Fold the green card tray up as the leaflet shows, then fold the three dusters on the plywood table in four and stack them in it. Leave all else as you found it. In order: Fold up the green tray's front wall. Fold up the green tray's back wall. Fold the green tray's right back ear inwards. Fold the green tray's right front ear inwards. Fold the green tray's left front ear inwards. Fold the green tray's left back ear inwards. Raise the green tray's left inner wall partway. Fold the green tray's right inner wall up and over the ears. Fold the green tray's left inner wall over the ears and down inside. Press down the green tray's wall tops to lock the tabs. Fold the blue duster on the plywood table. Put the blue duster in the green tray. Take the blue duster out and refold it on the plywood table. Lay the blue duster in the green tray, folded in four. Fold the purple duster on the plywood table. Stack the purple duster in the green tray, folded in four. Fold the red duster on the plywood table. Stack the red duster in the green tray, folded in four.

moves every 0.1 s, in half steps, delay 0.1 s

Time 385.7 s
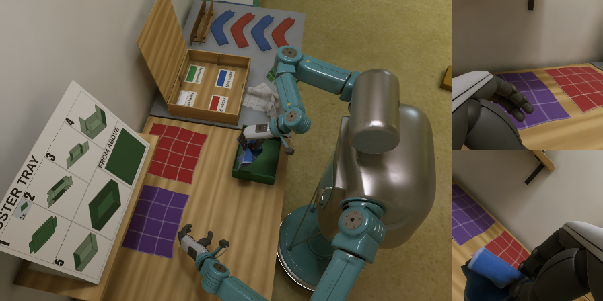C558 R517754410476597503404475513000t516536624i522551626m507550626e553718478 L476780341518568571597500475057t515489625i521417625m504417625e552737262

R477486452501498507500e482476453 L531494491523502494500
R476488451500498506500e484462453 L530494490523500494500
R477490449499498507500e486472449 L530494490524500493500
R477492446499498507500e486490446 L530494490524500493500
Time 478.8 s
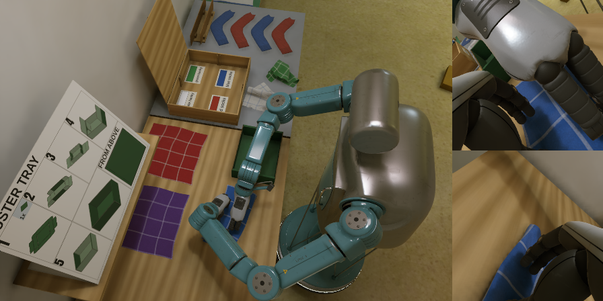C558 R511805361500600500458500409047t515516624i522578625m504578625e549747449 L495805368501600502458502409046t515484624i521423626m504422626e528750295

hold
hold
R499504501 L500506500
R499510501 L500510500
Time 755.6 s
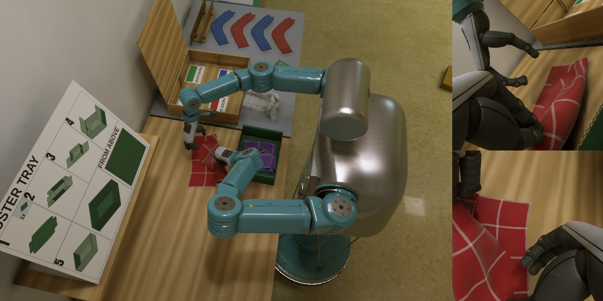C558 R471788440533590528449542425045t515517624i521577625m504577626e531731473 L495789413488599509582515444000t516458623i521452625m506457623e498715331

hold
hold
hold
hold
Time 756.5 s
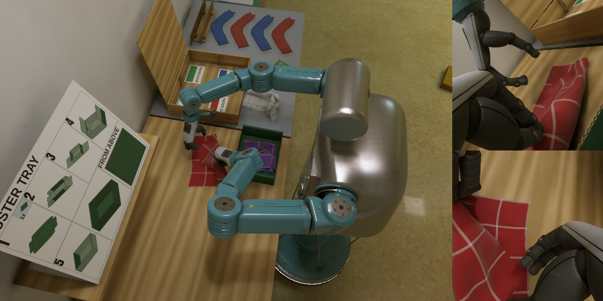C558 R471788440533590527447541426045t515517624i521577625m504577626e531731474 L494788412488599509582515445000t516458623i521452625m506457623e498715331

R504486507489518500500 L482472473497494497500e506468472
R503488506489520500500 L483474472499494496500e507474467
R503490503489520500500 L483474472499494496500e508478469
R506492500489520500500 L482478470497494497500e508480472
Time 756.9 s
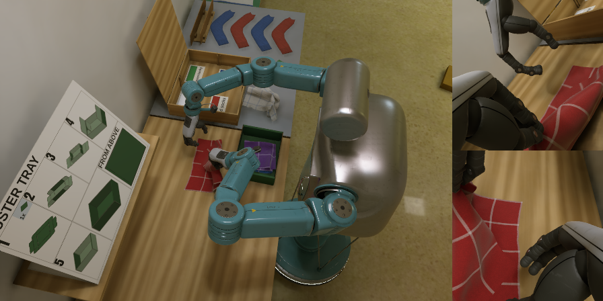C558 R472785441536592515437535431045t515517624i521577625m504577626e534731480 L490782406489599507584513448000t516458623i521452625m506457623e499709324

R506492500489518500500 L483480469497494497500
R507494499489518500500 L484484468497494497500
R508492497489520500500 L486484466499494499500
R510494496489520500500e517502528 L486486466499496499500
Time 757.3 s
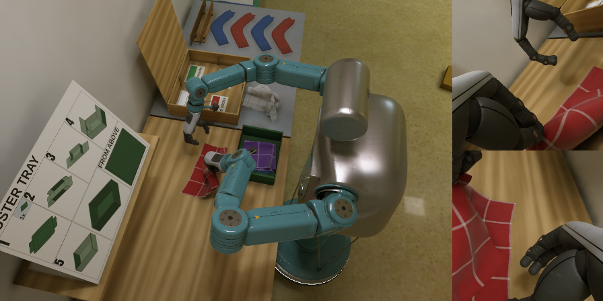C558 R473783441537593504429531437045t515517624i521577625m504577626e537733486 L487778401491599505587510451000t516458623i521452625m506457623e501705318

R510494496489518500500e517502528 L487488465499496499500
R511494494489518500500e518506527 L486488463499494499500
R514496491487518499500e518510527 L486488463500494497500
R514494491487520501500 L486488463500496497500
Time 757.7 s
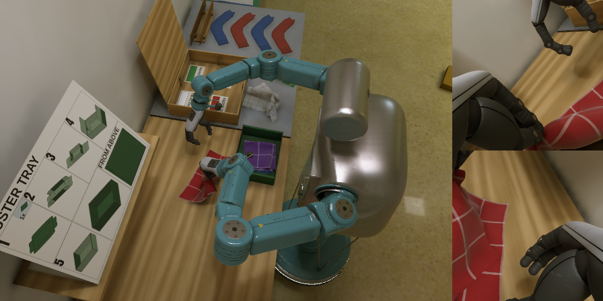C558 R476782439536593489419525446045t515517624i521577625m504577626e540734492 L484775392492600504589509455000t516458623i521452625m506457623e504704310

R513496490487520501500 L486490460499496499500
R511496491489518500500 L486492460499494499500e517492466
R513498490487518499500 L487492459499494499500e518492467
R513500490487518499500 L487492459499496499500e518496465
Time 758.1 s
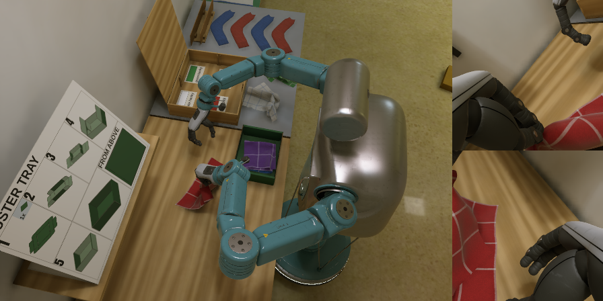C558 R478781436533592478413521455045t515517624i521577625m504577626e544736497 L481773385493600503590507457000t516458623i521452625m506457623e507703302

R511500489489518500500 L489492460499496499500e520498466
R510502487489518503500 L489492460499496499500
R510502487487518504500 L489494460497494497500
R510502484487518504500 L489494460
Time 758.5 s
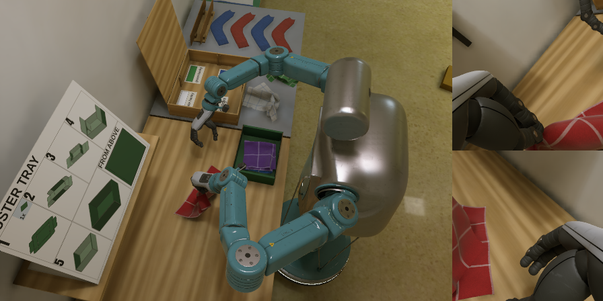C558 R480780433528589464407516467045t515517624i521577625m504577626e549737500 L478771376494600502592506460000t516458623i521452625m506457623e512702295

R508500483487518504500 L489494460500496497500
R510500479487518504500 L491494460500498497500
R508500477486518506500 L491496460499498499500
R507500473487518507500 L491496460499498499500
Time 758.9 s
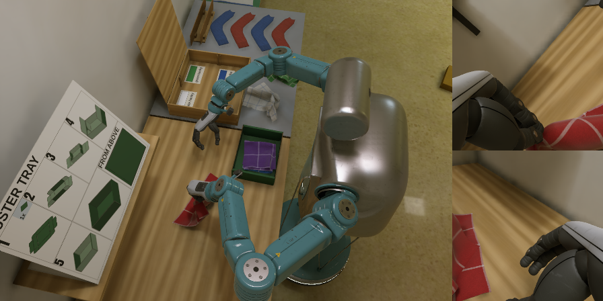C558 R482780429520586453403511478045t515517624i521577625m504577626e553740504 L476770367497600502593504463000t516458623i521452625m506457623e516703288

R506502472489518506500 L493496459500498497500
R507502470487516504500 L494494458500498497500
R506502469487516504500 L496496459497498497500
R506502469487518504500 L494496460497496497500
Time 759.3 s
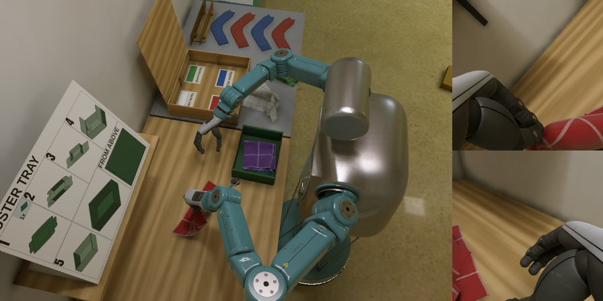C558 R483780423510582443401505490045t515517624i521577625m504577626e555744504 L475769358498600501593502464000t516458623i521452625m506457623e522705281

R506502466487518504500 L494496460
R506500463487518504500 L494498458
R504500465489516506500 L497498460500498497500
R504500479493510504500e499522493 L497498475
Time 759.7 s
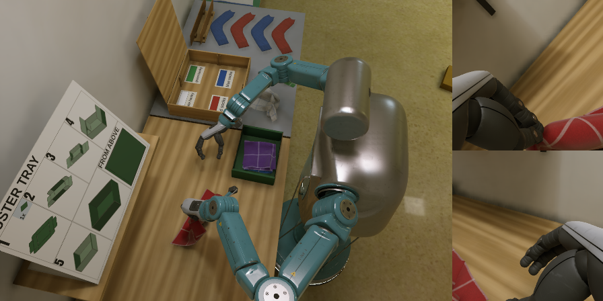C558 R484780416499576435400502503045t515517624i521577625m504577626e556750502 L473768350499600500594501466000t516458623i521452625m506457623e528707276

Re497506500
L500500500
R500500500500500500500
hold
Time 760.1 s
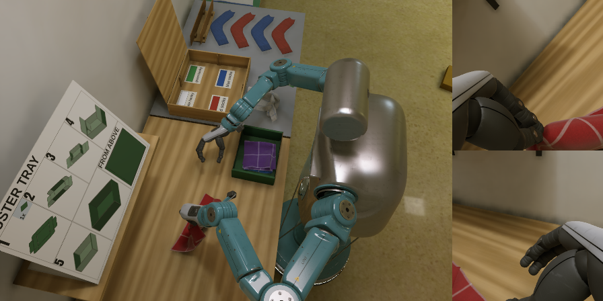C558 R484780413495574433400500508045t515517624i521577625m504577626e556753501 L473768347500600500594500467000t516458623i521452625m506457623e530709274

hold
hold
hold
hold
hold
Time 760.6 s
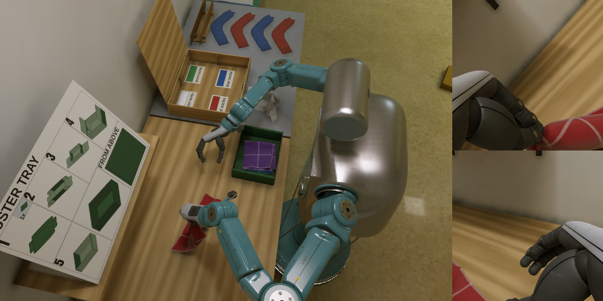C558 R484781413495574433400500508045t515517624i521577625m504577626e556753501 L473768347500600500594500467000t516458623i521452625m506457623e530709274

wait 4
R500496497497502500500 L499480501500504500500
R500492494494502500500 L499460504500510500500
R501492493493502501500 L499452507500512500500
R501492493493502501500 L499454507500514500500
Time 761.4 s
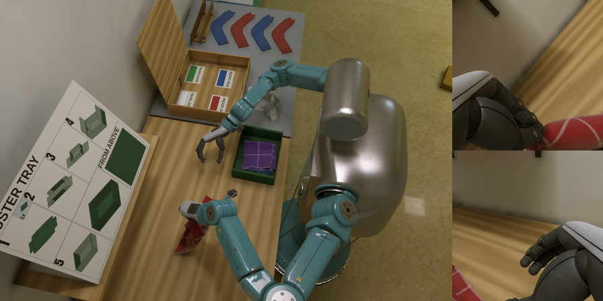C558 R484779412494572431400500509045t515517624i521577625m504577626e556754500 L473763347500600500593500462000t516458623i521452625m506457623e530708273

R501492493492502500500 L499456507500514500500
R501492493492502500500 L497456506500512500500
R501492493493502501500 L499460507500512500500
R501492493493502501500 L500462508500512500500
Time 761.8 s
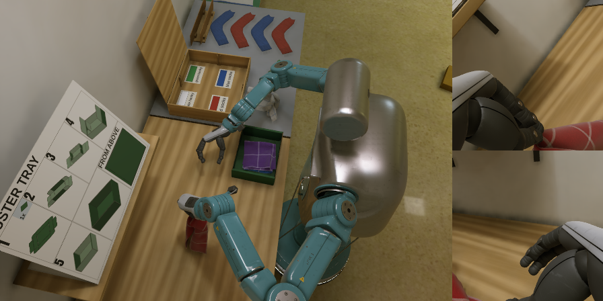C558 R484778410493568427401500510045t515517624i521577625m504577626e557755500 L473753348500600500589500454000t516458623i521452625m506457623e531706274

R501492493493502501500 L500464506500512500500
R500492494493502501500 L500466506500514500500
R501492493493500501500 L501470507500514500500
R501492493492500500500 L501474507500516500500
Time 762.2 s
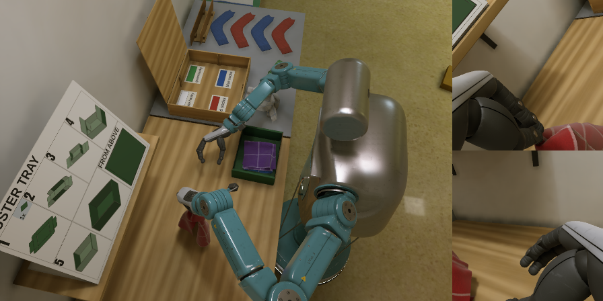C558 R484776409491565424401500511045t515517624i521577625m504577626e558757500 L473746350500600500584500445000t516458623i521452625m506457623e531704274

R501492493492502500500 L501476507500518500500
R501492493493502501500 L501476507500520500500e500488503
R501492493493502501500 L501476507500522500500e500488503
R501490493493502501500 L501476507500522500500e496490507
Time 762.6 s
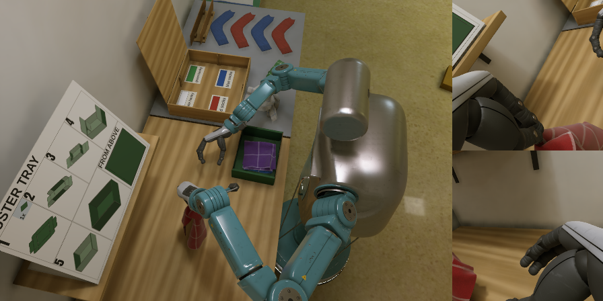C558 R484774407490561421401500512045t515517624i521577625m504577626e558758499 L473741351500600500577500436000t516458623i522452625m506457623e530702275

R501492493493502501500 L501478507500522500500
R501492493492502500500 L501478507500522500500
R501492493492502500500 L501480507501524499500
R500492492493502501500 L503482508501524499500
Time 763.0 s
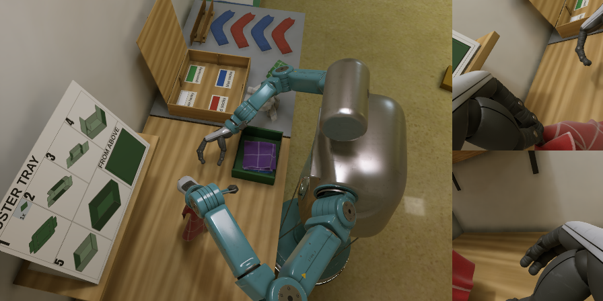C558 R485772405488555418401500514045t515517624i521577625m504577626e559760498 L474736353500600500564500423000t516458623i522452625m506457623e530701276

R500492492494502500500 L503484508500522500500
R501492493494502500500 L501484507500522500500
R503492494493502501500 L501488507500522500500
R500492494493502501500 L501488510500522500500
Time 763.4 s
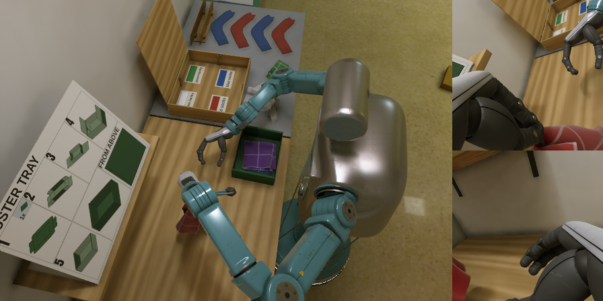C558 R485770404487552415401500515045t515517624i521577625m504577626e559762497 L474732355500600500550500413000t516458623i522452625m506457623e528700278

R500492494493502501500 L501490510500522500500
R501494493492502500500 L501492507500520500500
R503496494 L501496504500512500500
hold
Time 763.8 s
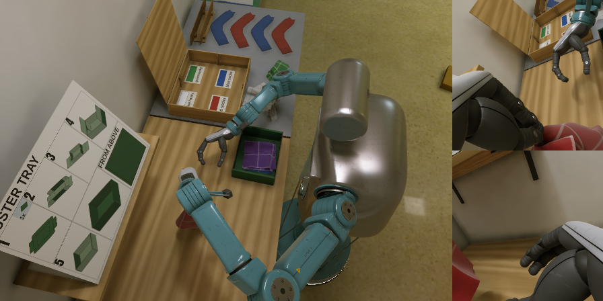C558 R485768403486547413401500517045t515517624i521577625m504577626e560764496 L474731356500600500537500407000t516458623i522452625m506457623e525699280

hold
L500500500500500500500
hold
hold
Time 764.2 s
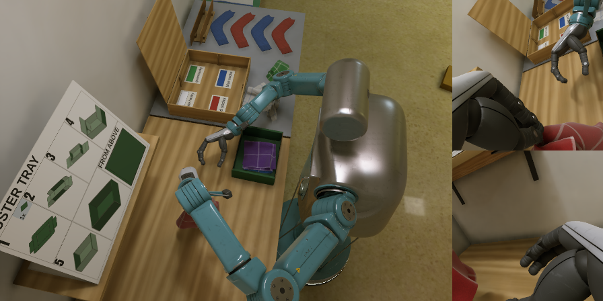C558 R485768402485547413401501517045t515517624i521577625m504577626e560764496 L474730357500600500535500406000t516458623i522452625m506457623e525699280

hold
hold
hold
hold
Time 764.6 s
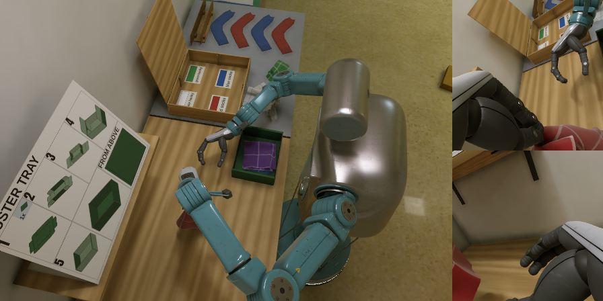C558 R485768402485547413401500517045t515517624i521577625m504577626e560764496 L474730357500600500535500406000t516458623i522452625m506457623e525699280

hold
hold
hold
hold
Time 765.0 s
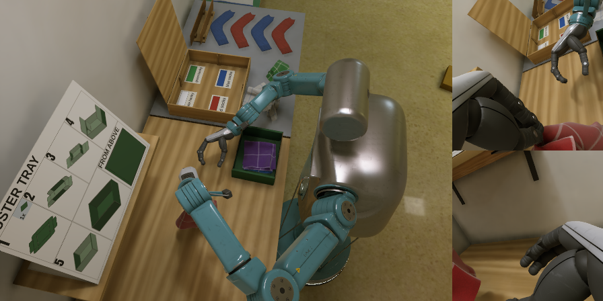C558 R485768402485547413401500517045t515517624i521577625m504577626e560764496 L474730357500600500535500407000t516458623i522452625m506457623e525699280

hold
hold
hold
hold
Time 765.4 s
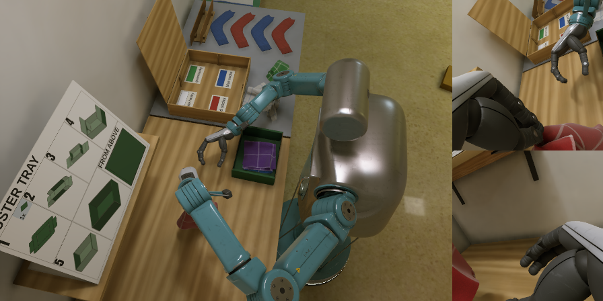C558 R485768402485547413401500517045t515517624i521577625m504577626e560764496 L474730357500600500535500407000t516458623i522452625m506457623e525699280

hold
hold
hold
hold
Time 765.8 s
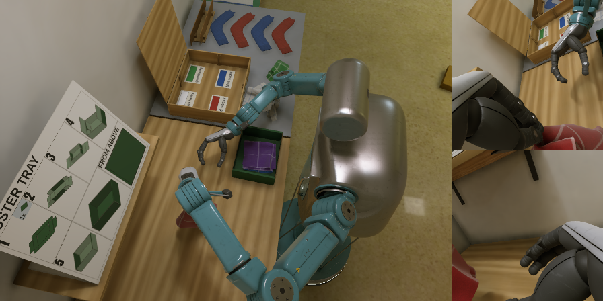C558 R485768402485547413401500517045t515517624i521577625m504577626e560764496 L474730357500600500535500407000t516458623i522452625m506457623e525699280

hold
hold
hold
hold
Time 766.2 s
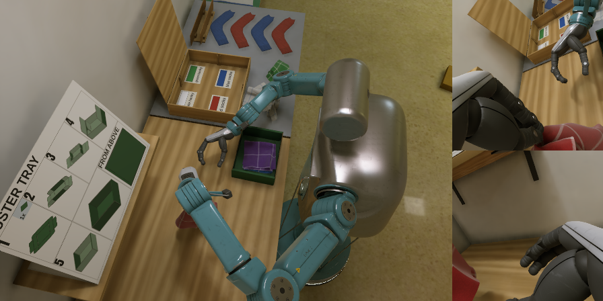C558 R485768402485547413401500517045t515517624i521577625m504577626e560764496 L474730357500600500535500407000t516458623i522452625m506457623e525699280

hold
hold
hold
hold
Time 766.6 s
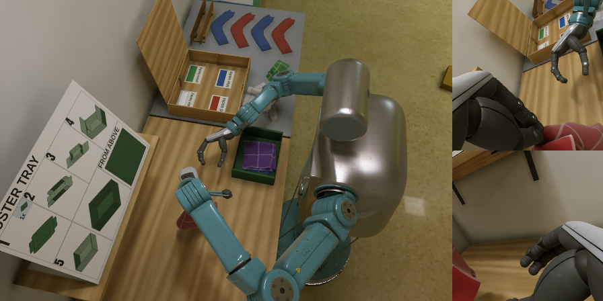C558 R485768402485547413401500517045t515517624i521577625m504577626e560764496 L474730357500600500535500407000t516458623i522452625m506457623e525699280

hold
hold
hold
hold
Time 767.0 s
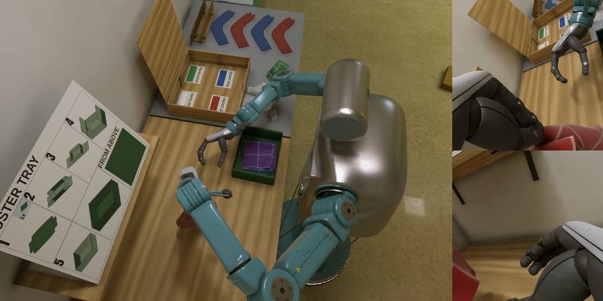C558 R485768402485547413401500517045t515517624i521577625m504577626e560764496 L474730357500600500535500407000t516458623i522452625m506457623e525699280

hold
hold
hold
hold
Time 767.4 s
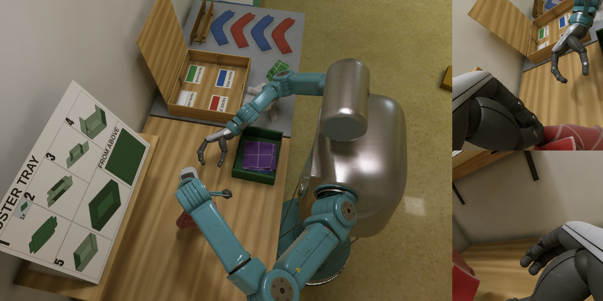C558 R485768402485547413401500517045t515517624i521577625m504577626e560764496 L474730357500600500535500407000t516458623i522452625m506457623e525699280

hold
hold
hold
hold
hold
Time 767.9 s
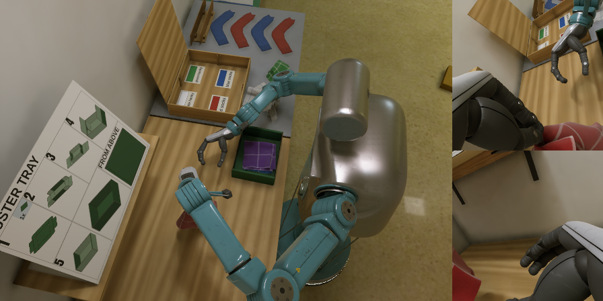C558 R485768402485547413401500517045t515517624i521577625m504577626e560764496 L474730357500600500535500407000t516458623i522452625m506457623e525699280

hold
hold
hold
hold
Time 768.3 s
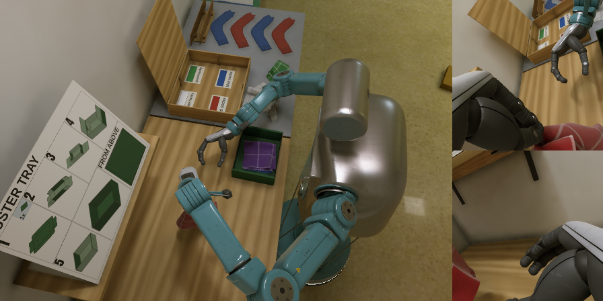C558 R485768402485547413401500517045t515517624i521577625m504577626e560764496 L474730357500600500535500407000t516458623i522452625m506457623e525699280

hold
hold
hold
L501498501494512500500
L504496504489524500500e487482518
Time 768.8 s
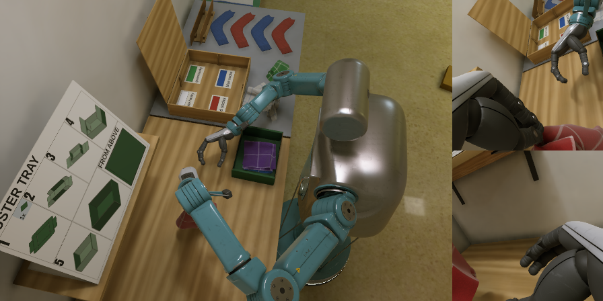C558 R485768402485547413401500517045t515517624i521577625m504577626e560764496 L475730356500600500535500406000t516458623i522452625m506457623e525699280

L507496507486530500500
L507496504486530500500
L507498504487530499500
L507498504487530499500
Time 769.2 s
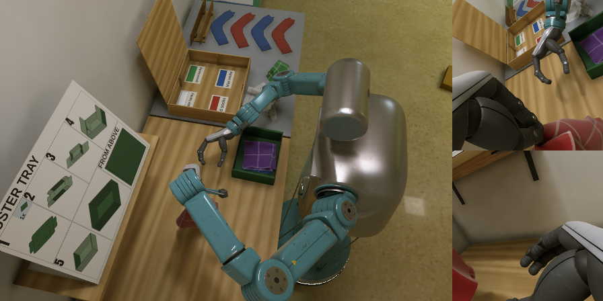C558 R485768402485547413401500517045t515517624i521577625m504577626e560764496 L476729357499599490514490401000t516458623i522452625m506457623e522696285

L507496504486530500500
L507496504486528500500
L507496504486528500500
L507496504486530500500
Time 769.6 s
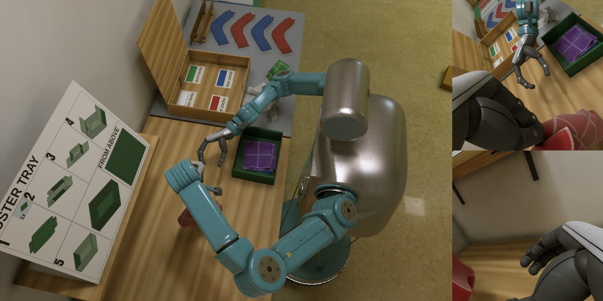C558 R485768402485547413401500517045t515517624i521577625m504577626e560764496 L477729358496598481493481402000t516458623i522452625m506457623e518694290

L507496504486530500500
L507498504486528500500e487486527
L507498504487528501500e490486524
L507496504489530503500e493486521
